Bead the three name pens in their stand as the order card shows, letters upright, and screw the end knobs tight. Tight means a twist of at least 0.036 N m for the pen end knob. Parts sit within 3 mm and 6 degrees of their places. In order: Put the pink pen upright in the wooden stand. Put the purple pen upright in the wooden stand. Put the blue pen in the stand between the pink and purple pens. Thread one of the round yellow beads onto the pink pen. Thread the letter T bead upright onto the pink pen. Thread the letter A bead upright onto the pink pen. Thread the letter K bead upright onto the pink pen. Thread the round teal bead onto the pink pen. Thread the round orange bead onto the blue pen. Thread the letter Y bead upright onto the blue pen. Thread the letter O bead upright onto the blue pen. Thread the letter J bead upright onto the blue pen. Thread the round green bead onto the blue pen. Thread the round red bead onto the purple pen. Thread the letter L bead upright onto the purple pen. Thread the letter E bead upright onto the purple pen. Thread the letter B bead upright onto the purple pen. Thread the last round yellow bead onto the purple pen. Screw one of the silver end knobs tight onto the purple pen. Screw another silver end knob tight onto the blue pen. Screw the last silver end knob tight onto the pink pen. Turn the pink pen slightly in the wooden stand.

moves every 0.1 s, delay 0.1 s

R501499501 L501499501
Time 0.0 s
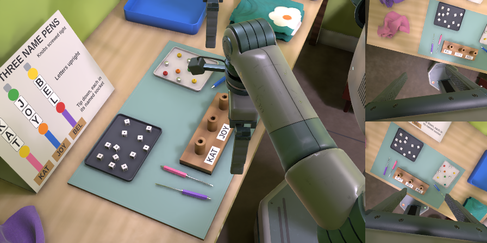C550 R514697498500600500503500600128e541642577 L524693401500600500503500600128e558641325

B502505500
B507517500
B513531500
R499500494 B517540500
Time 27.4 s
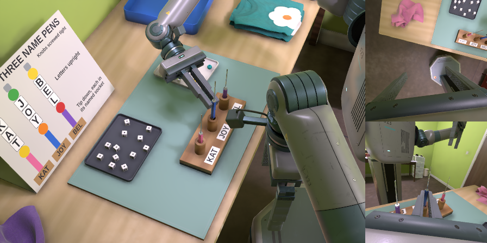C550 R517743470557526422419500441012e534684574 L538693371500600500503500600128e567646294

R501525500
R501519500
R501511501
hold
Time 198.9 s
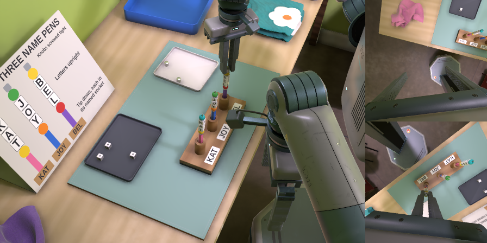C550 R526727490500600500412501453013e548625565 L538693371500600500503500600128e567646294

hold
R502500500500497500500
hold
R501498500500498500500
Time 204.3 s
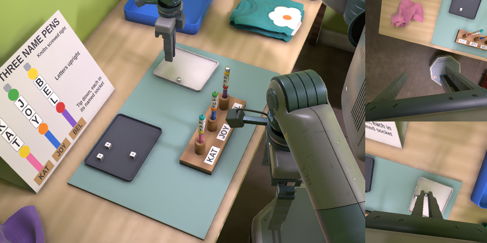C550 R487751528499600500515500599013e548681587 L539693371500600500503500600128e567646294

R532452435500459499500e474473476
R534456433500461499500
R535458431500461499500
R535461430500461499500
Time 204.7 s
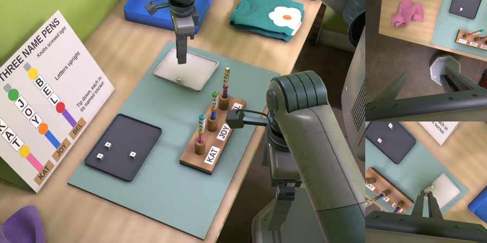C550 R497736508499600500471500596013e540673579 L538693371500600500503500600128e567646294

R535464429500459499500
R535467428499457499500e464477451
R536471428499458499500
R532478436499469500500
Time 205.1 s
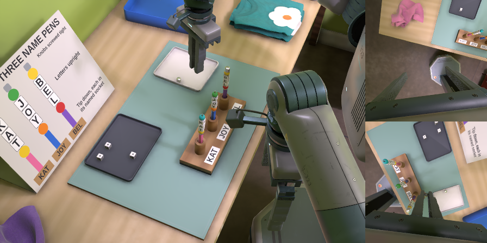C550 R508725486500600500432500574013e528666565 L538693371500600500503500600128e567646294

R527486447500482500500
R518493466
hold
hold
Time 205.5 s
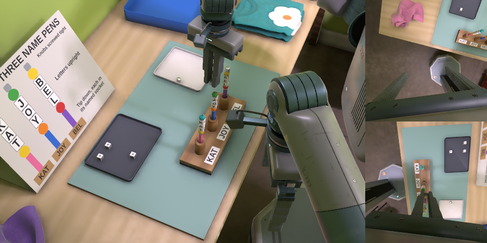C550 R516720469499600501418499558013e522662553 L538693371500600500503500600128e567646294

hold
R501500501499500499500
hold
hold
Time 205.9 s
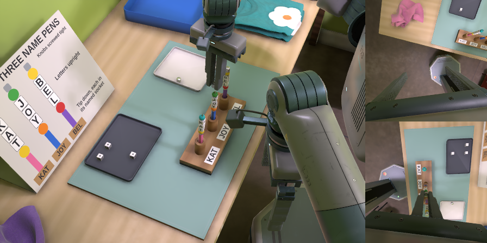C550 R516720469500600500418500558013e522662553 L538693371500600500503500600128e567646294

R501499501
hold
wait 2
R503506503500500501500
R505512505
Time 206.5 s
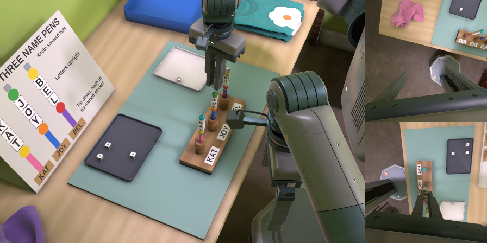C550 R516720469501600500418501558013e522663553 L538693371500600500503500600128e567646294

R505515505
R504514503
R502511501
R501508501500504500500
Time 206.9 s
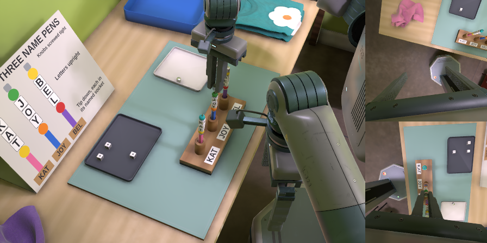C550 R517724470500600500418500558013e522665554 L538693371500600500503500600128e567646294

R501504500500523500500e501496501
R502502501500547500500e502492501
R502500500500565500500
R502500501500574500500e503487500
